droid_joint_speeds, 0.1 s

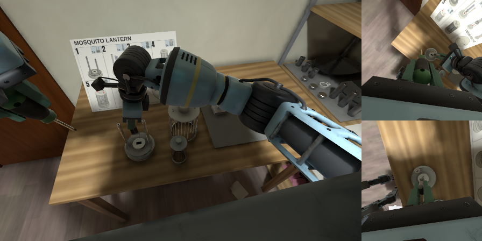R joints 94 5 -71 79 -107 88 -20, 512 74 920, 0 25 -97, 100 -2 0, 10. L joints 150 48 -96 129 -79 90 109, 403 190 1140, 35 4 -94, 45 -88 14, 32. Torso joints 435. Base. Head -12 52. Camera 172 -16 1339, 60 -13 -79, -21 -98 0

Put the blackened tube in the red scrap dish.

[0.29, -0.03, 0.17, 0.05, 0.22, 0.27, 0.11, 0.93, 0.00, 0.00, 0.00, 0.00, 0.00, 0.00, 0.00, 1.00, 0.000, 0.000, 0.000, 0.00, 0.00, 0.00]
